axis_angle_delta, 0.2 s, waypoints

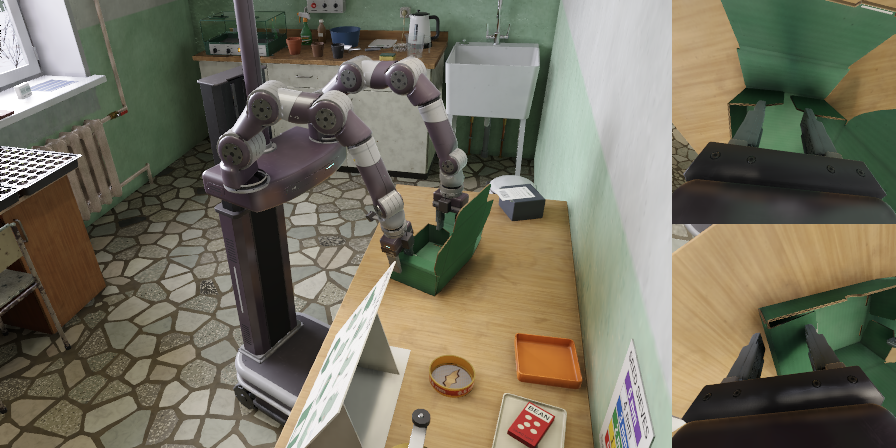R 452 1 69, 4 29 -96, 0 96 29, 58. L 495 208 81, 1 1 -100, 100 -4 1, 51. Base. Camera 1059 -1065 947, -53 67 -52, 80 60 -5

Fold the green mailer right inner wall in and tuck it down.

right position: 0.0 -0.2 -1.7; rotation: -1.00 -0.03 -0.05 10.5; gripper: 5.4
left position: -0.4 0.0 -0.8; rotation: -0.63 0.70 0.34 0.6; gripper: 5.2
base: 0.0 0.0 0.0
